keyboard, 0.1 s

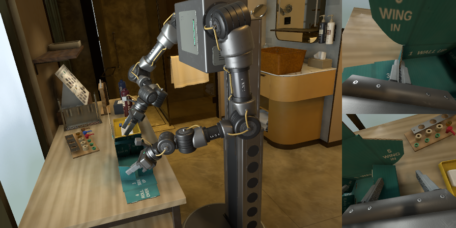R -275 511 1201, -62 76 -18, -27 0 96, 88. L -230 591 947, -81 58 6, 8 1 100, 3. Base. Camera 641, -3 35 94, 100 9 0

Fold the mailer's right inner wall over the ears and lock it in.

R> d2 f6 s7 q1 l1 z12 L> z3
